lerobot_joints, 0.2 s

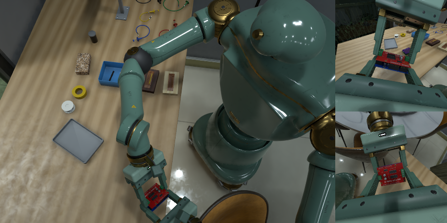R joints 92 11 -66 81 -120 82 114, 581 95 213, 13 64 -75, 93 18 32, 68. L joints 57 41 -37 99 117 -64 138, 589 104 184, 29 -89 -36, -94 -19 -28, 69. Torso joints 218. Camera 606 191 984, -23 -34 -91, -84 54 1
{"right_j1.pos": 91.9, "right_j2.pos": 11.1, "right_j3.pos": -66.2, "right_j4.pos": 81.2, "right_j5.pos": -119.6, "right_j6.pos": 81.7, "right_j7.pos": 114.4, "right_grip.pos": 62, "left_j1.pos": 57.4, "left_j2.pos": 40.8, "left_j3.pos": -37.1, "left_j4.pos": 99.4, "left_j5.pos": 116.6, "left_j6.pos": -63.5, "left_j7.pos": 137.9, "left_grip.pos": 62, "t1.pos": 218.4}

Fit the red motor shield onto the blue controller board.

{"right_j1.pos": 91.3, "right_j2.pos": 10.7, "right_j3.pos": -66.5, "right_j4.pos": 80.8, "right_j5.pos": -120.1, "right_j6.pos": 80.9, "right_j7.pos": 114.3, "right_grip.pos": 53, "left_j1.pos": 57.8, "left_j2.pos": 40.6, "left_j3.pos": -37.1, "left_j4.pos": 99.5, "left_j5.pos": 117.2, "left_j6.pos": -63.5, "left_j7.pos": 138.5, "left_grip.pos": 53, "t1.pos": 218.5}
